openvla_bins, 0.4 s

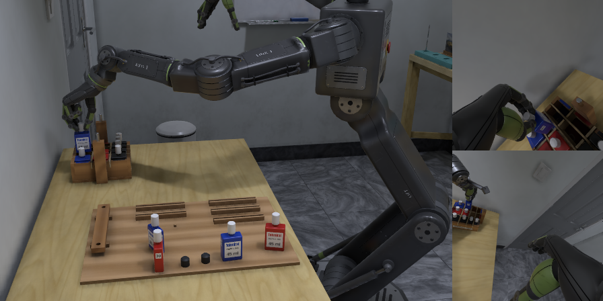R -23 -380 1557, 0 93 37, -93 -13 33, 96, tips 15 -12 123, 21 106 124, 4 106 125, -13 107 122, -28 104 102. L -404 -69 1429, -3 93 37, 100 5 -4, 7, tips 15 -35 124, 24 -56 125, 6 -58 125, -10 -42 56, -22 -42 51. Base. Camera 611, 0 -93 -37

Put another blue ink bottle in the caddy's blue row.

128 128 128 128 128 128 255 128 128 128 128 128 128 128 128 128 128 128 128 128 128 128 128 134 131 126 135 132 0 128 128 128 128 128 128 128 128 128 128 128 128 128 128 128 128 128 128
